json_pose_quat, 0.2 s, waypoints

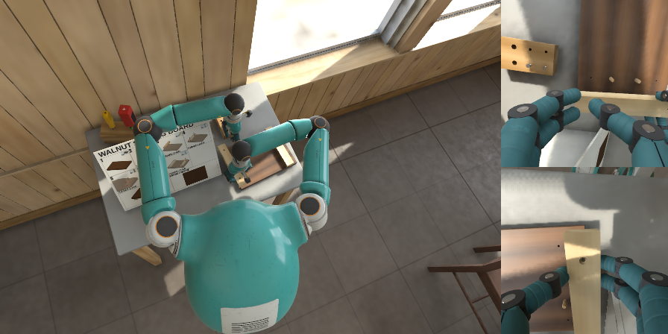R 329 -38 78, 0 0 -100, -35 94 0, 27, tips 0 -23 145, 12 22 147, -12 22 147. L 473 -26 153, 0 0 -100, -94 -35 0, 8, tips 0 13 145, 12 -12 147, -12 -12 147. Base. Camera -142 99 1359, 36 -14 -92, -14 -99 9
{"right": {"position": [0.329, -0.038, 0.078], "rotation": [0.002, 0.178, -0.984, 0.001], "gripper": 0.027, "thumb": [0.000, -0.023, 0.145], "index": [0.012, 0.022, 0.147], "middle": [-0.012, 0.022, 0.147]}, "left": {"position": [0.473, -0.026, 0.153], "rotation": [0.001, 0.821, -0.571, 0.001], "gripper": 0.008, "thumb": [0.000, 0.013, 0.145], "index": [0.012, -0.012, 0.147], "middle": [-0.012, -0.012, 0.147]}, "base": [0.000, 0.000, 0.000]}

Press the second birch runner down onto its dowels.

{"right": {"rotation": [0.001, 0.178, -0.984, 0.001], "gripper": 0.012, "thumb": [0.000, 0.010, 0.129], "index": [0.012, -0.006, 0.135], "middle": [-0.012, -0.005, 0.135]}, "left": {"position": [0.473, -0.025, 0.137], "rotation": [0.000, 0.817, -0.576, 0.004], "thumb": [0.000, 0.013, 0.146]}}
